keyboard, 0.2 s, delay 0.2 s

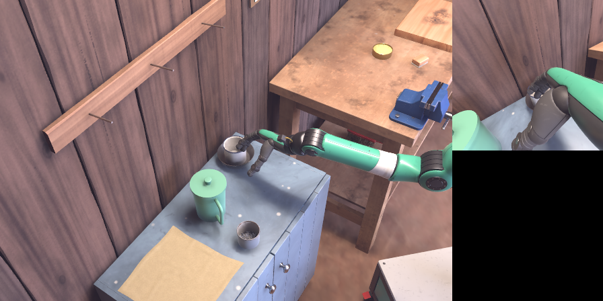R 15 1275 1154, -70 69 -19, -24 1 97, 104, tips 22 -5 153, 30 120 155, 6 120 155. Camera 1414, -3 73 68, 100 4 0

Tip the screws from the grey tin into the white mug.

> d10 f6 s43 k1 q2 j5 x1
